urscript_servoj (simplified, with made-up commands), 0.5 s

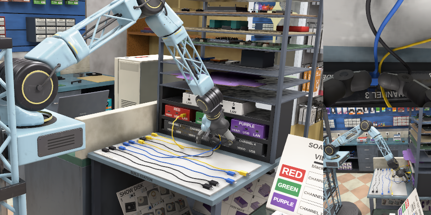R joints -1 55 -13 94 -79 -22 -14, 921 -67 52, 57 16 -81, -14 99 9, 8, tips 0 -20 158, 30 95 176, 0 11 161, -30 95 177. Torso joints 630. Base. Camera -443 -998 579, 71 67 -23, 69 -72 3
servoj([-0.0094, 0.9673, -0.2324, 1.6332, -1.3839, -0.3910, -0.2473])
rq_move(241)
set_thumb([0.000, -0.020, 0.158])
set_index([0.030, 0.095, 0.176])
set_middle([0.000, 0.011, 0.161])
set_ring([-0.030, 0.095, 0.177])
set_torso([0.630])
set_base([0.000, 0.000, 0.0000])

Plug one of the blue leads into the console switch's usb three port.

servoj([-0.0089, 0.9721, -0.2319, 1.6188, -1.4015, -0.3891, -0.2268])
rq_move(255)
set_thumb([0.000, -0.011, 0.153])
set_index([0.030, 0.094, 0.176])
set_middle([0.000, -0.004, 0.152])
set_base([0.000, 0.000, 0.0001])
